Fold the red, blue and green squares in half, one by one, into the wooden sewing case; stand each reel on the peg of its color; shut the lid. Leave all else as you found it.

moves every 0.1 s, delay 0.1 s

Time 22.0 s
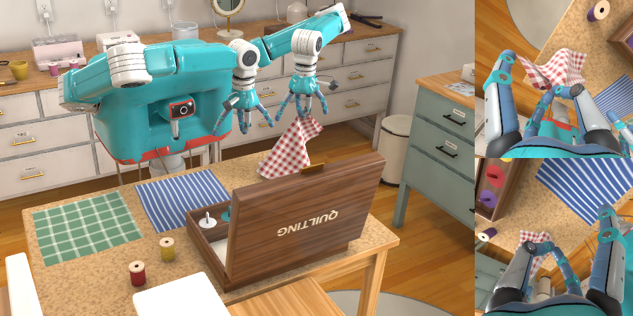C530 R504652548500600500470500595000t500493622i583500618m500504622r417500618e437597521 L547651573500600499530499405000t500504620i575500622m500491620r425500622e575601640

R494487461497500498500t500503501m500499501r490500492 L493487460497500498500e491490465
R493495457496500498500t500503498i503500497m500496498 L493496456496500498500
R492499455496501499500t500508496i499500500m500489494r501500501 L492499456496500498500
R492500456496501499500t500511494i496500504m500484490r504500503 L492500456496500498500
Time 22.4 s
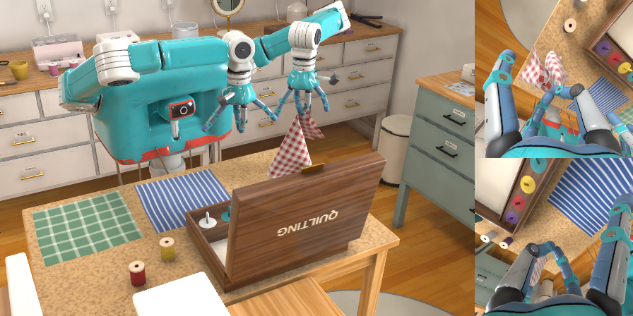C530 R501645532503600496470505595000t500494624i596500609m500505624r405500609e430595516 L545644557503600496529495405000t500504620i575500622m500491620r425500622e571597625

R493500456496500498500t500504498i495500504m500494497r505500504 L492501456496500498500
R492500456496500498500t500503498i495500504r505500504 L492501456496501498500
R492500456496500498500i495500504m500495497 L492501456496501498500
R493500457496500498500t500503498i495500504r503500503 L492500456496500498500
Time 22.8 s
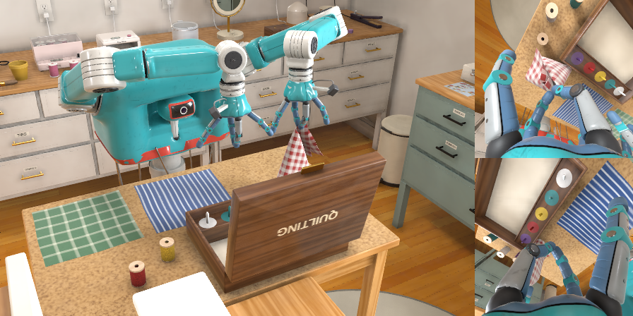C530 R498646512505599490471511595000t500494623i591500613m500504623r409500612e424597510 L542645537505599491529490405000t500504620i575500622m500491620r425500622e566598609

R493500457496501498500r504500503 L492500456496500498500
R492500456496501498500t500503498i499500501m500495497 L492500457496500498500
R492500456497500498500i501500499r501500501 L492501457496500498500
R493500462497500499500t500503498i503500498r501500500 L493500462496501499500
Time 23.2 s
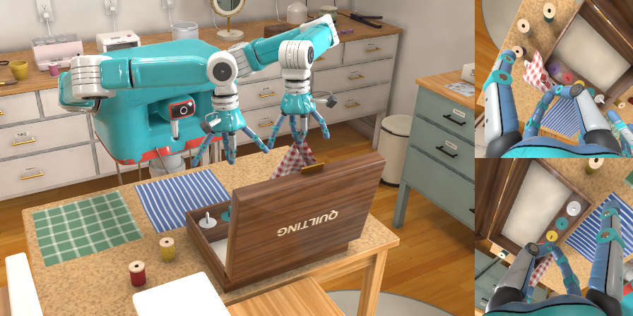C530 R495646493507599485472516595000t500494623i587500616m500504623r413500616e420600506 L539645518508599486528484405000t500504620i575500622m500491620r425500622e557600594

R494500469497501499500i503500498m500496497 L494500469497501499500
R497499482r499500499 L497499482498500499500
R498499494r499500500 L498499494
Rt500502498m500496498 L499498500
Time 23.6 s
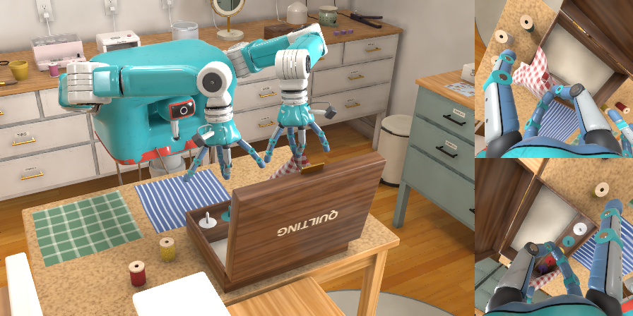C530 R493647479509598482473520594000t500494623i589500614m500504623r414500616e418602504 L537646504509598482527481406000t500504620i575500622m500491620r425500622e548603583

L500498501499500500500
Rr498500499
Rr497500497
R500498501
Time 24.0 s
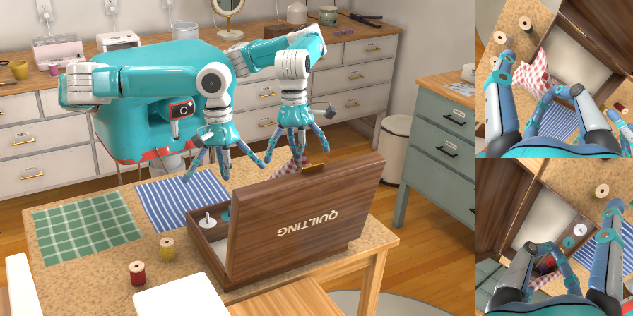C530 R493647479509598482473520594000t500493622i590500614m500504622r412500616e418602504 L537646503509598481527480406000t500504620i575500622m500491620r425500622e548603583

hold
hold
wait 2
R492499508502499497500t500501499m500498498r498500498 L496494505
R485499515505498493500t500491501i503500498m500510501 L493489510501500500500
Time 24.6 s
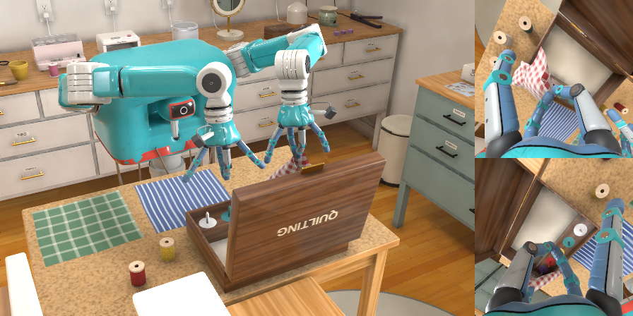C530 R493647479509598482473520594000t500493622i590500614m500504622r413500616e418602504 L537646503509598481527480406000t500504620i575500622m500491620r425500622e548603583

R478498521508497490500t500480501i503500497m500525502r491500493 L490485514502500501500
R476498524509496489500t500474501i506500495m500531501 L489484515502500501500
R475500525510496489500t500480500r493500494 L489484516502500501500
R475500525510497488500r497500497 L488484516502500501500e499487508
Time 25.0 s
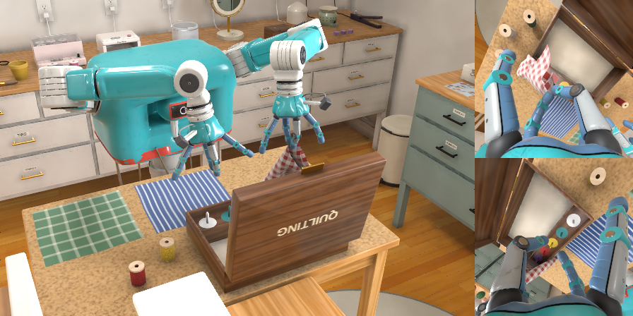C530 R486647487522597492471514595033t500475623i593500611m500522624r409500613e402602498 L533641508508598484527482406000t500504620i575500622m500491620r425500622e549600586

R476501524510497488500m500505500r497500497e457507494 L489484517503500501500
R479502523509496488500t500499500 L488485517503500501500
R484504522508496488500 L487487516502500501500
R487507520508497488500t500501500 L487489516502500501500
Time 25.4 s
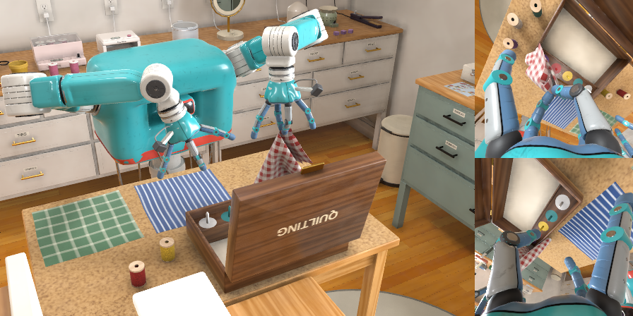C530 R476648498539592507468506595057t500465623i596500608m500535623r405500609e384605495 L528635515507599487528486405000t500504620i575500622m500491620r425500622e549594589

R491507519508497487500 L485489517502500502500
R493508518507497486500 L484490517502500501500
R495510517507498486500 L485491517502500501500
R496511517507498486500 L484491517502500501500
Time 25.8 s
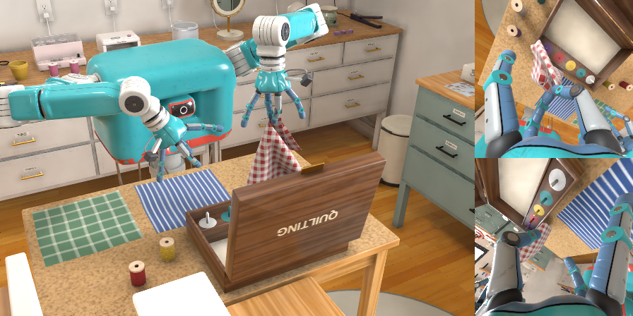C530 R473652506555581519465502594056t500465623i597500608m500535623r404500609e371612494 L522631522505599490528489405000t500504620i575500622m500491620r425500622e549591592

R497511517506497486500 L484492517502500501500
R497510517506497486500 L484492517503500501500
R496510516506498486500 L484491517503500501500
R496511517506498486500 L484491516502500501500
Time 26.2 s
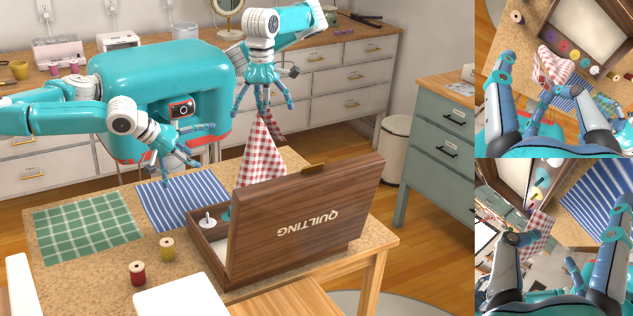C530 R472657514570566528462501592056t500466623i597500608m500535623r404500609e362620495 L515628529504600493528492404000t500504620i575500622m500491620r425500622e549589594

R497510517506498486500 L484492517502500501500
R497511517507497487500 L485492517502500501500
R497511516507497487500 L485492517502500501500
R497511517506498486500 L484492517502500501500
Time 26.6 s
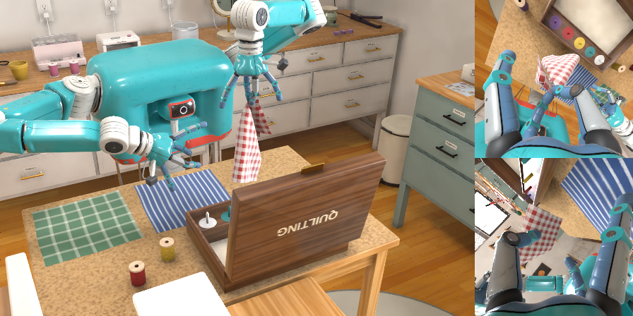C530 R471661521580547536459500591056t500466623i597500608m500535623r404500609e356630495 L509625536502600496528496404000t500504620i575500622m500491620r425500622e548586596

R497511517506498486500 L484491517502500502500
R497511516506498486500 L485492516502500501500
R497509514505498488500 L487493514502500501500
R498506510504499491500 L489494511
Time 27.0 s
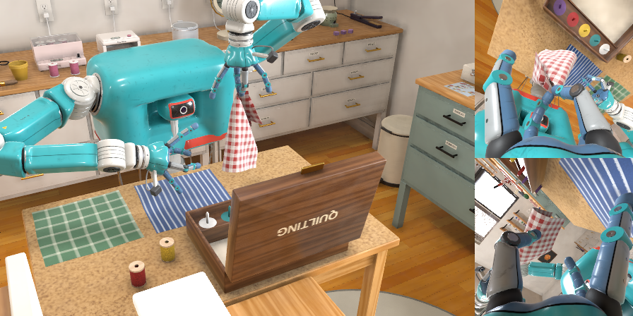C530 R470666528587527542456500590056t500466623i597500608m500535623r404500609e352647498 L502622543501600499528499404000t500504620i575500622m500491620r425500622e547584598

R499503506 L494496506
R500500502501500498500
hold
hold
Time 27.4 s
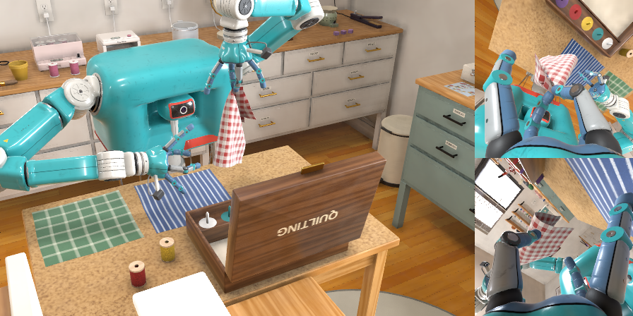C530 R469668531588518544455500589056t500466623i597500608m500535623r404500609e350656500 L499621546500600500528500404000t500504620i575500622m500491620r425500622e546583598

hold
hold
R499498502
hold
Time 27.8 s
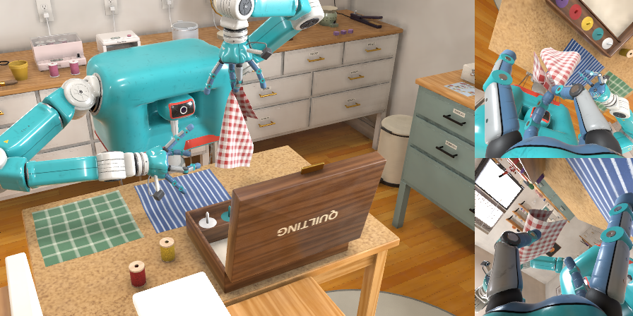C530 R469668531588517544455500589056t500466623i597500608m500535623r404500609e350657500 L499621546500600500528500404000t500504620i575500622m500491620r425500622e546583598

hold
hold
hold
hold
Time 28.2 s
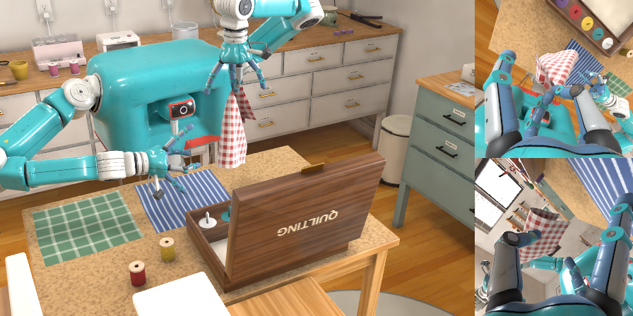C530 R469668531588517544455500589056t500466623i597500608m500535623r404500609e350656500 L499621546500600500528500404000t500504620i575500622m500491620r425500622e546583598

hold
hold
hold
hold
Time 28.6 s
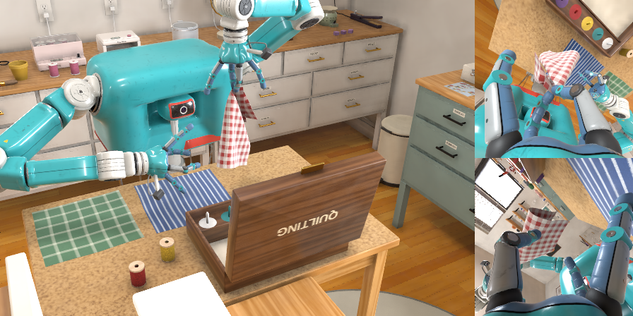C530 R469668531588517544455500589056t500466623i597500608m500535623r404500609e350656500 L499621546500600500528500404000t500504620i575500622m500491620r425500622e546583598

hold
hold
hold
hold
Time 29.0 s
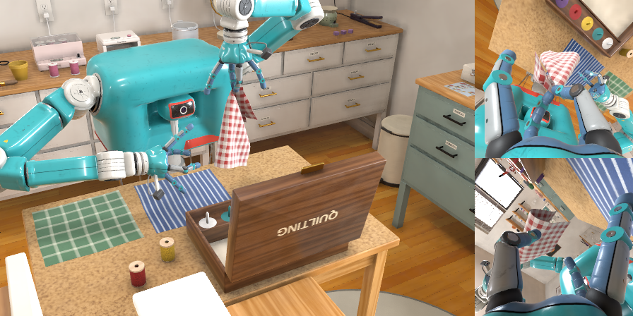C530 R469668531588517544455500589056t500466623i597500608m500535623r404500609e350656500 L499621546500600500528500404000t500504620i575500622m500491620r425500622e546583598

hold
hold
hold
hold
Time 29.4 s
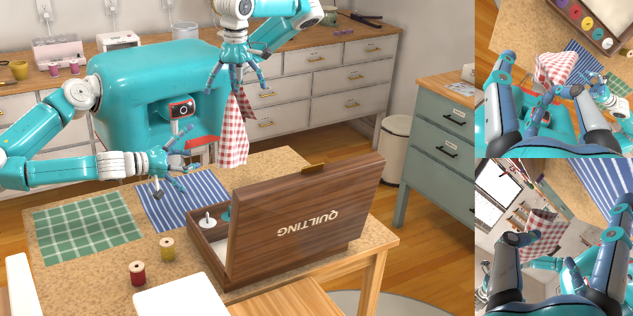C530 R469668531588517544455500589056t500466623i597500608m500535623r404500609e350656500 L499621546500600500528500404000t500504620i575500622m500491620r425500622e546583598

hold
hold
hold
hold
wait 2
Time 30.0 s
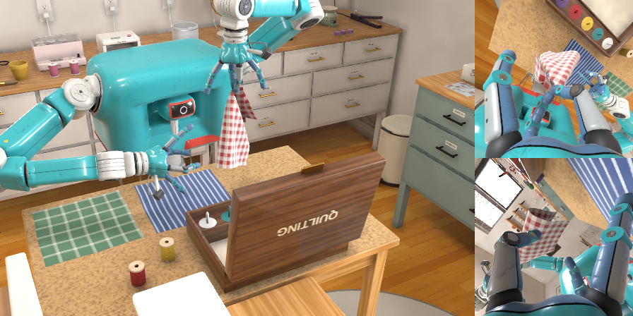C530 R469668531588517544455500589056t500466623i597500608m500535623r404500609e350656500 L499621546500600500528500404000t500504620i575500622m500491620r425500622e546583598

hold
hold
hold
hold
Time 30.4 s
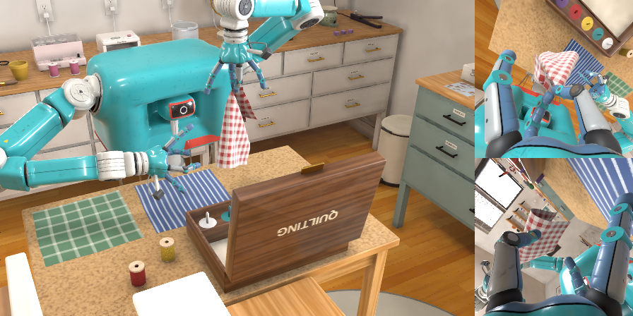C530 R469668531588517544455500589056t500466623i597500608m500535623r404500609e350656500 L499621546500600500528500404000t500504620i575500622m500491620r425500622e546583598

L500498500500504500500
L500498499500508500500
L500499499500512500500
L500499498500514500500
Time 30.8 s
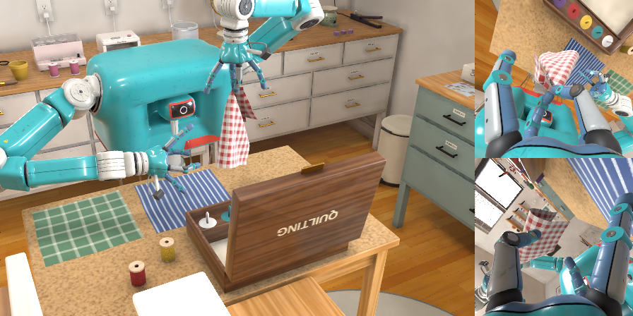C530 R469668531588517544455500589056t500466623i597500608m500535623r404500609e350656500 L499621545500600500523500403000t500504620i575500622m500491620r425500622e546583598

L501499498500514500500
L501499498500514500500
L500499498500515500500
L500498498500515500500
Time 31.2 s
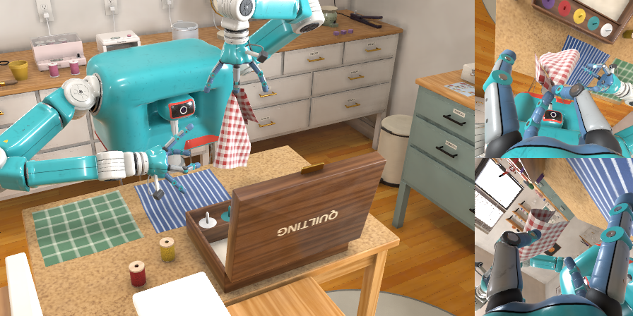C530 R469668531588517544455500589056t500466623i597500608m500535623r404500609e350656500 L500621544500600500502500400000t500504620i575500622m500491620r425500622e547585596

L501499498500514500500
L501499498500514500500
L500498498500514500500
L500498498500514500500
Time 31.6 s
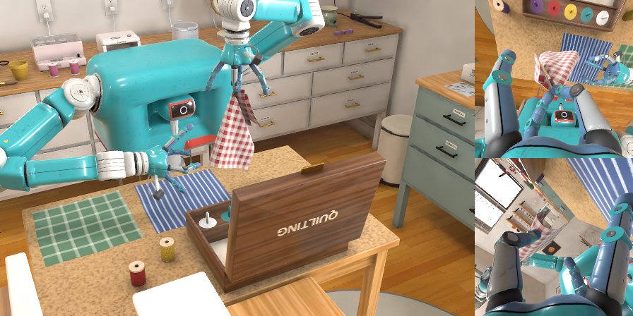C530 R469668531588517544455500589056t500466623i597500608m500535623r404500609e350656500 L500621543500600500480500402000t500504620i575500622m500491620r425500622e547587594

L500499498500515500500
L501499498499515500500e499501499
L501499498499514500500
L500498498500514500500
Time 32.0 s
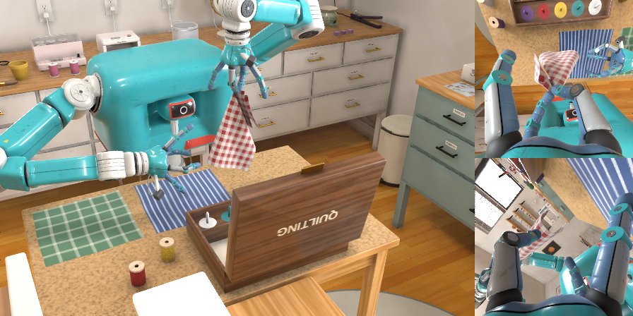C530 R469668531588517544455500589056t500466623i597500608m500535623r404500609e350656500 L501621542500600500459500409000t500504620i575500622m500491620r425500622e547588593

L500498498500514500500e498499498
L501499497500514500500e498495502
L501499498500515500500
L500499498500515500500
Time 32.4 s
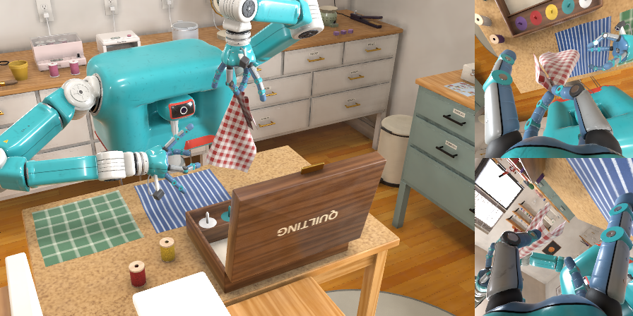C530 R469668531588517544455500589056t500466623i597500608m500535623r404500609e350656500 L501621540500600500441500419000t500504620i575500622m500491620r425500622e546588593

L500499498500514500500
L500499498500513500500
L500498499499512500500e499500499
L501498499500509500500
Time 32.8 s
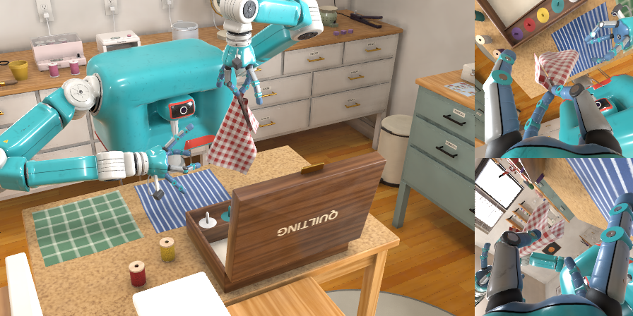C530 R469668531588517544455500589056t500466623i597500608m500535623r404500609e350656500 L501621539500600500425500434000t500504620i575500622m500491620r425500622e546589591

L501498500500505500500
hold
hold
L499499501
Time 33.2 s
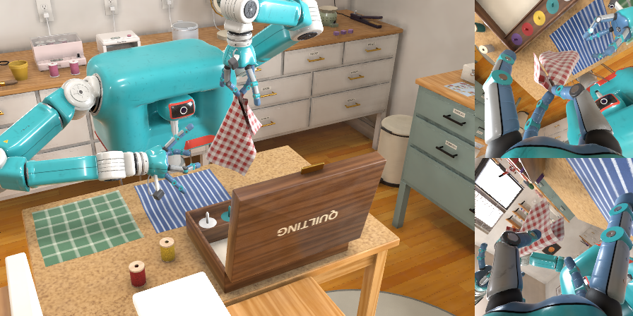C530 R469668531588517544455500589056t500466623i597500608m500535623r404500609e350656500 L502621539500600500419500441000t500504620i575500622m500491620r425500622e546589591

hold
hold
hold
L499499501
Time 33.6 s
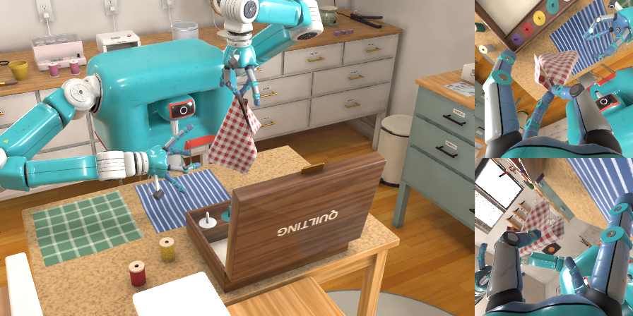C530 R469668531588517544455500589056t500466623i597500608m500535623r404500609e350656500 L502621539500600500419500441000t500504620i575500622m500491620r425500622e546589591

hold
hold
hold
hold
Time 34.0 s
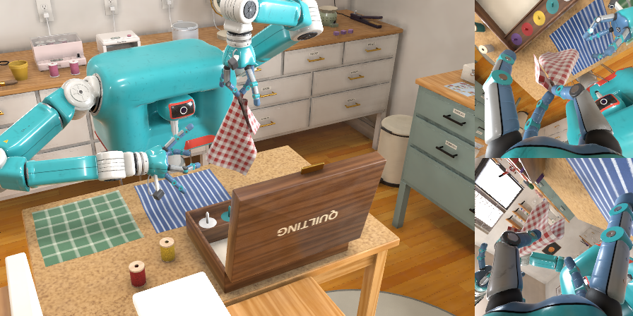C530 R469668531588517544455500589056t500466623i597500608m500535623r404500609e350656500 L502621539500600500420500441000t500504620i575500622m500491620r425500622e546589591

hold
hold
R508495503502499502500
R516492506505498503500
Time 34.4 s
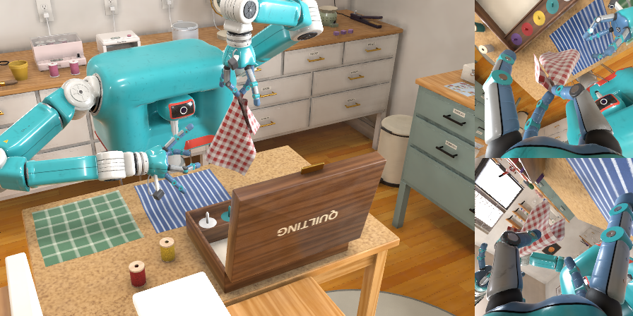C530 R469668531588517544455500589056t500466623i597500608m500535623r404500609e350656500 L502621539500600500419500441000t500504620i575500622m500491620r425500622e546589591

R520492507505497503500
R519494508504498502500
R517497508503499501500
R514499508
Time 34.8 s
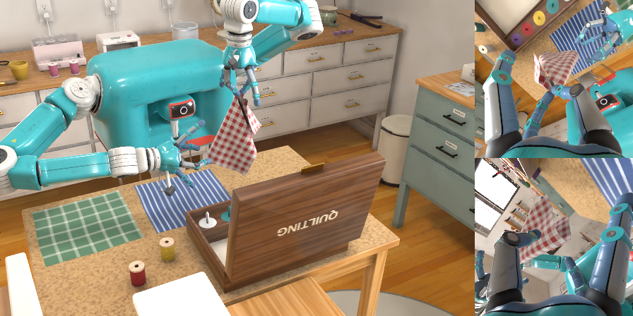C530 R477665533586518548453493588056t500466623i597500608m500535623r404500609e360654495 L502621539500600500420500441000t500504620i575500622m500491620r425500622e546589591

R512501508
R510500507
R506500504
hold
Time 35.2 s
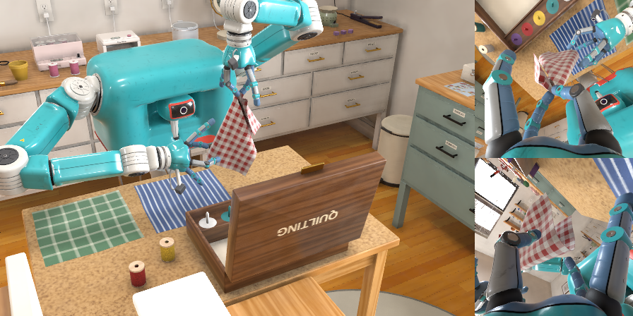C530 R482666537586517548452491587056t500466623i597500608m500535623r404500609e367652493 L502621539500600500419500441000t500504620i575500622m500491620r425500622e546589591

hold
hold
R500498501
Rt500504500m500495500
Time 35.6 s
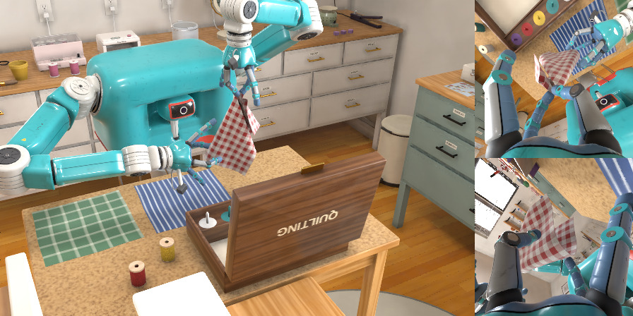C530 R483666537586517548452491588056t500466623i597500608m500535623r404500609e368652493 L502621539500600500419500441000t500504620i575500622m500491620r425500622e546589591

Rt500505500
Rt500505500m500494500
Rt500505500m500494500
Rt500505500m500494500
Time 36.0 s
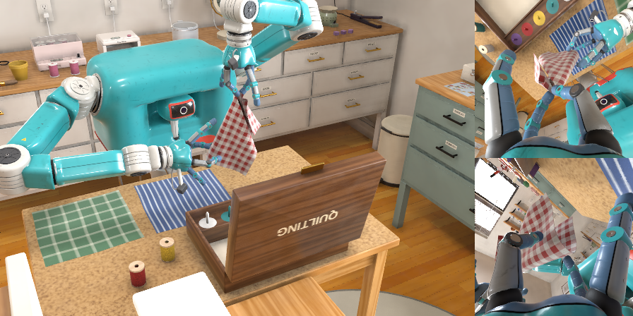C530 R483666537586517548452491588047t500470623i597500608m500530623r404500609e368651493 L502621539500600500419500441000t500504620i575500622m500491620r425500622e546589591

Rt500505500m500494500
Rt500505500m500494500
Rt500505500m500494500
Rt500505500m500494500
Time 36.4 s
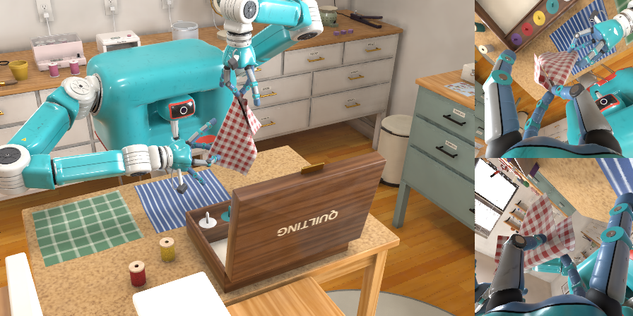C530 R483666537586517548452491588034t500476623i597500608m500524623r404500609e368651493 L502621539500600500419500441000t500504620i575500622m500491620r425500622e546589591

Rt500505500m500494500
Rt500505500m500494500
Rt500505500m500494499
Rt500505500m500494499
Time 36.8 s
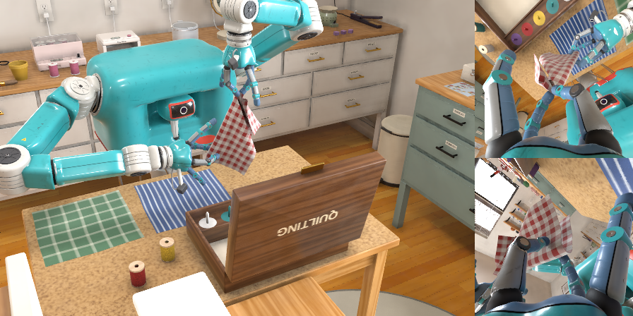C530 R483666537586517548452491588021t500482623i597500608m500517624r404500609e368651493 L502621539500600500419500441000t500504620i575500622m500491620r425500622e546589591

Rt500505500m500494500
Rt500505500m500495500
Rt500505500m500495500
Rt500505500m500494500
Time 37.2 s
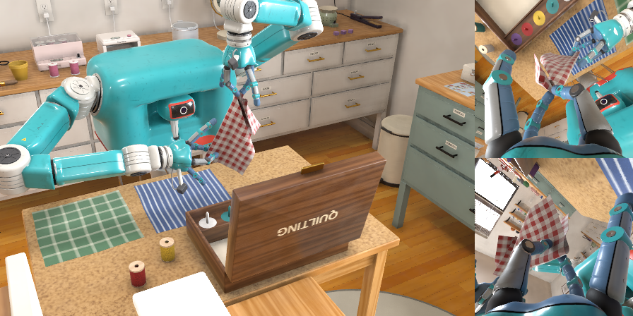C530 R483666537586517548452491588008t500489623i597500608m500511623r404500609e368651493 L502621539500600500419500441000t500504620i575500622m500491620r425500622e546589591

Rt500505500m500494500
Rt500505500m500493501
Rt500506500m500492501
Rt500507499
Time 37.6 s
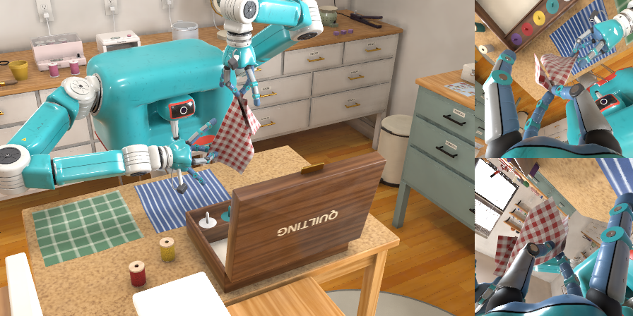C530 R483666537586517548452491588001t500493624i597500608m500507625r404500609e368651493 L502621539500600500419500441000t500504620i575500622m500491620r425500622e546589591

Rt500507498m500491498
Rt500510494i499500501m500484492r501500501
Rt500515491i496500503m500476487r504500503
Rt500518488i493500505m500471483r505500504
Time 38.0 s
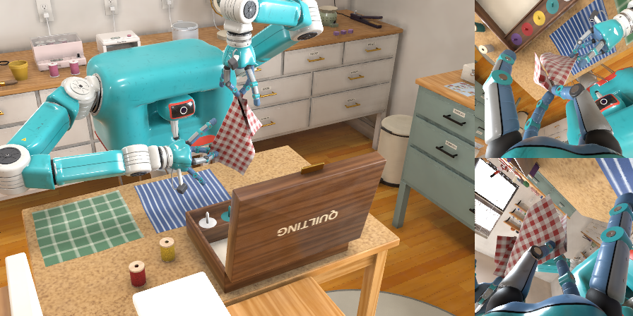C530 R483666537586517548452491588000t500494626i596500608m500506628r404500609e368651493 L502621539500600500419500441000t500504620i575500622m500491620r425500622e546589591

Rt500518489i495500504r505500504
Ri495500504r505500504
Ri494500504r505500504
Rr506500504
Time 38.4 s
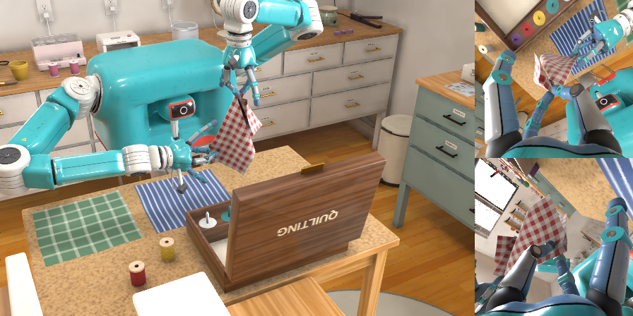C530 R483666537586517548452491588000t500494625i590500613m500505628r410500613e368651493 L502621539500600500419500441000t500504620i575500622m500491620r425500622e546589591

Ri494500504r506500504
Ri494500503r506500503
R498496499498500503500i494500503r506500503 L501500502500497500500
R496494498496500507500i494500503r506500503 L504501502500493500500e502497505
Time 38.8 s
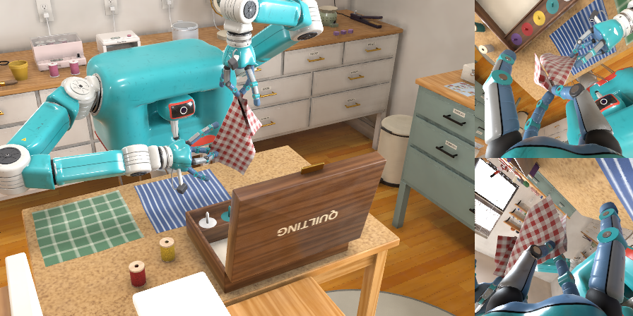C530 R483666537586517548452491588000t500493625i583500618m500505628r416500618e368651493 L502621539500600500419500441000t500504620i575500622m500491620r425500622e546589591

R495492497495500510500i495500503 L506501503500490500500
R495491496495501511500r504500502 L506501503500490499500
R494491495495501511500r504500502 L506502503500489500500
R494491495495501512500 L507502503500489500500
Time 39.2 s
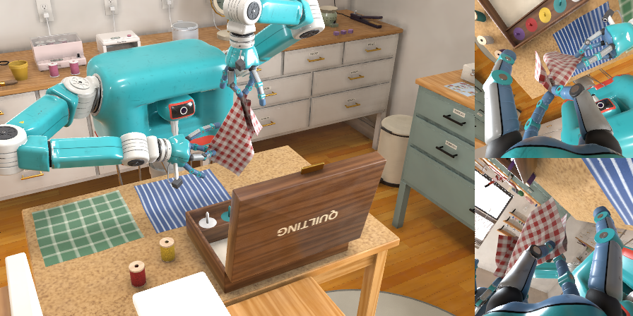C530 R481664535583531546454491588000t500494625i577500621m500505628r422500620e368634491 L504622539500600500428500431000t500504620i575500622m500491620r425500622e547588593

R495491495494501512500 L507502503500489500500
R495490495494501511500 L506502503500489500500
R495490494494501511500 L506502503500489500500
R495490495494501512500 L506503503500489500500
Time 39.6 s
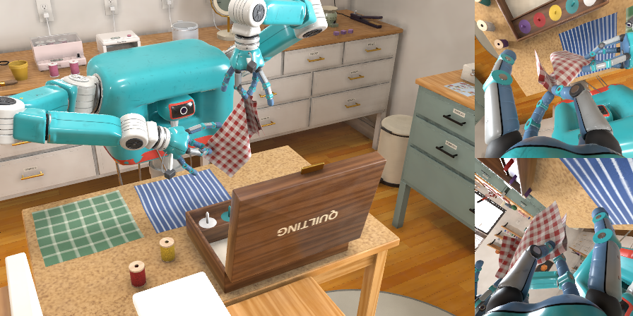C530 R479661532577548542457491590000t500494625i576500622m500505628r425500622e370618493 L507623540500600500440500420000t500504620i575500622m500491620r425500622e549588596

R496490496495501512500 L505503503500489500500
R497490496495501512500 L505503503500490500500
R497489495494501511500e507477507 L505503502500490500500
R497489495494501511500e508477508 L505503502500489500500
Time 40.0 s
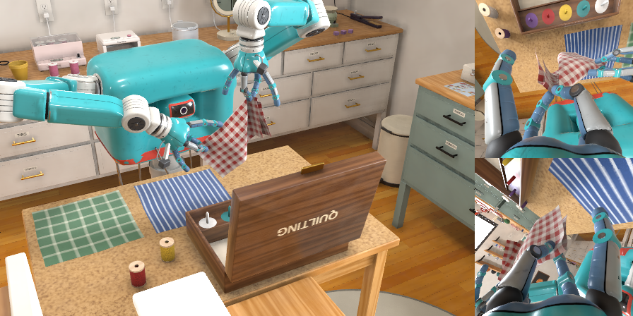C530 R477657529568564536460491591000t500494625i576500622m500505628r425500622e372607496 L509625541500600500454500411000t500504620i575500622m500491620r425500622e551588598

R497489496495501511500 L505503503500489499500
R497490496495501512500 L505503502500489499500
R498489496494501512500 L504504502499489500500
R499489496494501511500 L504505502499489500500
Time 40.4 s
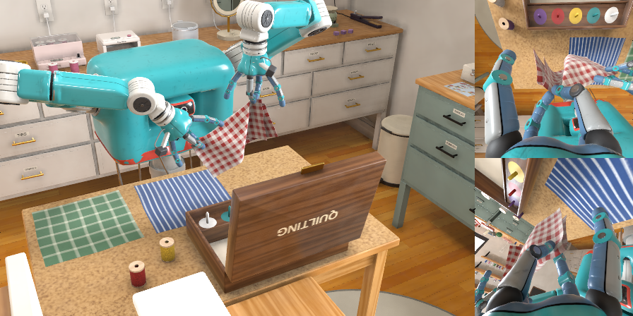C530 R475653527556577529463492593000t500494625i576500622m500505628r425500622e375598499 L512627542500600501469501405000t500504620i575500622m500491620r425500622e553588599

R499489497494501511500 L504505502500489500500
R498489496495501511500 L503504501500489500500
R499488496495501511500 L503504502500489500500
R499488496494501512500 L503504502500490500500
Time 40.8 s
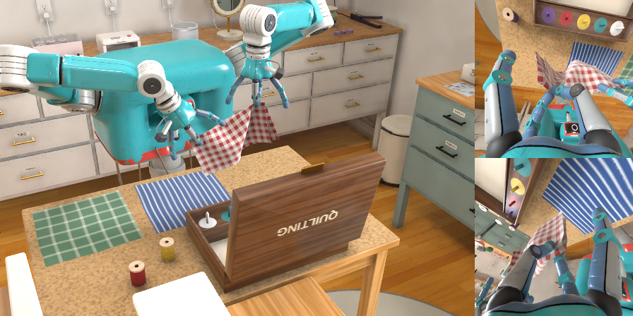C530 R474649525543588522466494594000t500494625i576500622m500505628r425500622e381592502 L513630542500600500485500401000t500504620i575500622m500491620r425500622e554589601

R499489497494501512500 L503505502500490500500
R500489497495501511500 L503505501500489500500
R501489497495501511500 L502505501500489500500
R501488497494501511500 L501505501500489500500
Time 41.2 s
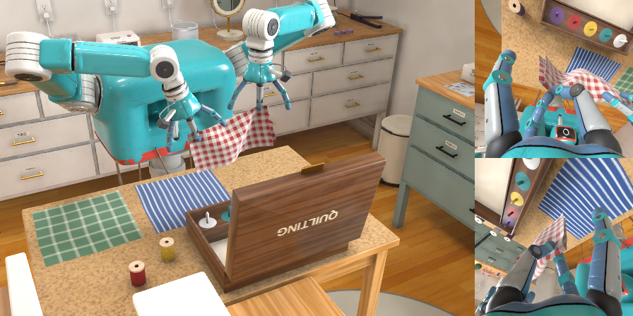C530 R474645523527595514468495595000t500494625i576500622m500506628r425500622e388587506 L515633543500600500501500400000t500504620i575500622m500491620r425500622e555589602

R500488497494501511500 L502505501500489500500
R501489496494501511500 L502505500500489500500e500497502
R503491491494502511500 L504506495499490500500
R507493485493502510500 L507507489498490499500
